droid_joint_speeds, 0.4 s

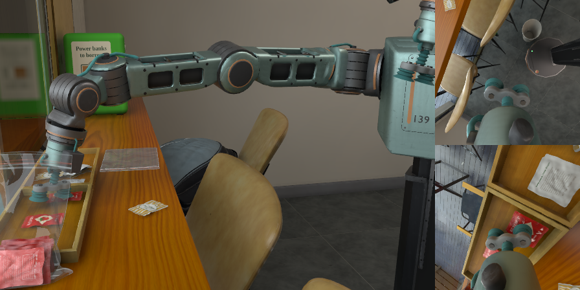R joints 100 26 -17 20 -22 -59 -88, 737 -581 17, 27 -16 -95, -95 10 -28, 40. L joints 144 9 69 99 50 -46 73, 447 -38 231, 6 -24 -97, -85 50 -17, 40. Torso joints 707. Camera 1205 81 309, -81 -52 -25, -54 84 0

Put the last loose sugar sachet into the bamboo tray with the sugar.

[0.72, -0.64, -0.86, 1.52, -0.45, 1.05, 0.29, 0.00, 0.00, -0.01, 0.00, -0.01, 0.00, 0.00, 0.00, 0.00, -0.001]
